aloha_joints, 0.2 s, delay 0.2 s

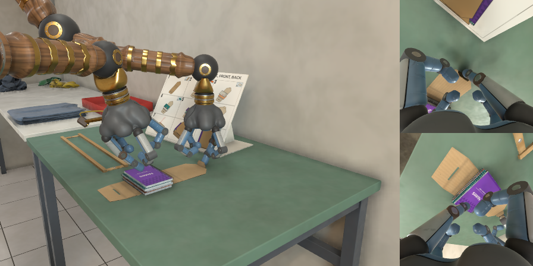R joints 41 39 -106 96 30 -72 31, 568 15 870, 21 15 -97, 79 56 25, 15, tips 0 0 178, 34 0 132, 0 34 132, -34 0 132. L joints -17 31 22 53 -11 -82 -148, 741 180 820, -1 0 -100, 84 55 -1, 15, tips 0 0 179, 34 0 132, 0 -34 132, -34 0 132. Torso joints 590. Base. Camera 705 -793 1184, 2 96 -27, 100 -3 -1
[-0.291, 0.538, 0.388, 0.924, -0.197, -1.435, -2.579, 0.07, 0.000, 0.000, 0.179, 0.034, 0.000, 0.132, 0.000, -0.034, 0.132, -0.034, 0.000, 0.132, 0.712, 0.679, -1.845, 1.681, 0.517, -1.262, 0.549, 0.08, 0.000, 0.000, 0.178, 0.034, 0.000, 0.132, 0.000, 0.034, 0.132, -0.034, 0.000, 0.132, 0.590, 0.000, 0.000, 0.000]

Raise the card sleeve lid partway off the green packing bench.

[-0.290, 0.537, 0.387, 0.915, -0.200, -1.421, -2.576, 0.08, 0.000, 0.000, 0.179, 0.034, 0.000, 0.132, 0.000, -0.034, 0.133, -0.034, 0.000, 0.133, 0.848, 0.668, -2.004, 1.753, 0.501, -1.304, 0.578, 0.07, 0.000, -0.001, 0.179, 0.035, 0.000, 0.133, 0.000, 0.035, 0.132, -0.034, 0.000, 0.132, 0.589, 0.000, 0.000, 0.000]
